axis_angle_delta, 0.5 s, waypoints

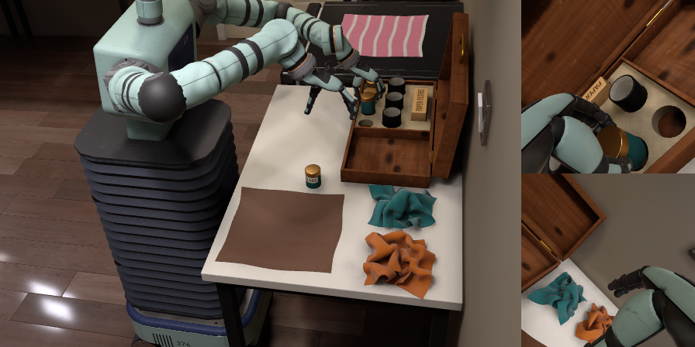R 524 -199 296, 0 0 -100, 100 0 0, 81, tips 13 -10 103, 18 89 104, 3 90 105. L 561 204 76, 0 0 -100, -100 -1 0, 34, tips 12 -15 104, 18 -61 105, 3 -62 105. Base. Camera 738 -1367 1087, -25 74 -62, 97 24 -10

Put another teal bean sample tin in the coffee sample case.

right position: 0.0 0.0 0.0
left position: 0.0 0.0 -1.1; gripper: 1.9; thumb: 0.1 -1.7 -0.4; index: -0.1 1.0 -0.2; middle: 0.0 0.6 -0.1
base: 0.0 0.0 0.0
